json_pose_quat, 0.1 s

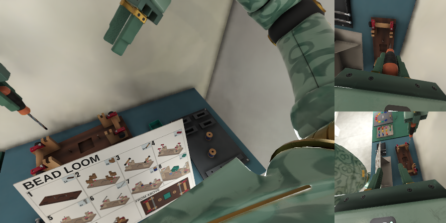R 414 -99 468, 0 71 -70, 100 0 0, 44. L 585 194 295, 2 -1 -100, 99 -13 2, 29. Base. Head -31 50. Camera 106 -39 608, 55 -32 -77, -51 -86 0
{"right": {"position": [0.414, -0.099, 0.468], "rotation": [0.274, -0.653, -0.651, -0.273], "gripper": 0.044}, "left": {"position": [0.585, 0.194, 0.295], "rotation": [0.009, 0.753, 0.658, 0.002], "gripper": 0.029}, "base": [0.000, 0.000, 0.000], "head": [-0.535, 0.881]}

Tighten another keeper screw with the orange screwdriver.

{"right": {"position": [0.415, -0.099, 0.468]}, "left": {"position": [0.587, 0.234, 0.274], "rotation": [0.008, 0.613, 0.790, 0.004], "gripper": 0.019}, "head": [-0.537, 0.879]}
